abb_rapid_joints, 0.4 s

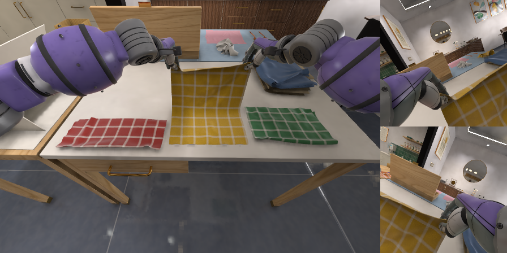R joints 96 51 -58 95 48 -49 44, 680 -202 989, 35 23 -91, 93 5 37, 0, tips 16 44 122, 21 57 125, 4 55 124, -13 53 122. L joints 110 35 -78 95 35 -57 70, 679 51 989, 35 -22 -91, -93 5 -37, 0, tips 14 -44 123, 21 -55 125, 4 -56 124, -13 -50 122. Torso joints 378. Base. Head 0 50. Camera 180 0 1252, 64 0 -77, 0 -100 0
T_ROB_R: MoveAbsJ [95.9,51.1,-58.2,95.3,48.3,-49.3,44.3], vmax, fine, tool0;
T_ROB_R: g_MoveTo 0.0;
T_ROB_R: Set_thumb [16.0,43.6,121.8];
T_ROB_R: Set_index [21.3,56.7,124.5];
T_ROB_R: Set_middle [3.8,55.4,123.9];
T_ROB_R: Set_ring [-12.6,53.2,121.8];
T_ROB_L: MoveAbsJ [110.0,34.5,-78.3,95.2,34.9,-57.2,70.3], vmax, fine, tool0;
T_ROB_L: g_MoveTo 0.0;
T_ROB_L: Set_thumb [14.1,-44.2,122.6];
T_ROB_L: Set_index [20.7,-54.9,125.4];
T_ROB_L: Set_middle [4.5,-55.6,124.4];
T_ROB_L: Set_ring [-12.6,-50.2,121.6];
Set_torso [377.7];
Set_base [0.0,0.0,0.0];
Set_head [-0.1,50.0];

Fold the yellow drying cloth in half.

T_ROB_R: MoveAbsJ [95.6,49.1,-58.6,91.3,48.0,-47.2,42.7], vmax, fine, tool0;
T_ROB_R: Set_thumb [17.2,55.6,116.7];
T_ROB_R: Set_index [20.8,48.2,120.9];
T_ROB_R: Set_middle [4.0,53.0,122.2];
T_ROB_R: Set_ring [-12.6,53.1,121.8];
T_ROB_L: MoveAbsJ [109.9,33.3,-79.8,91.6,34.4,-54.2,70.3], vmax, fine, tool0;
T_ROB_L: Set_thumb [17.2,-58.0,117.1];
T_ROB_L: Set_index [19.9,-44.7,121.1];
T_ROB_L: Set_middle [4.3,-52.1,123.3];
Set_head [0.0,49.8];
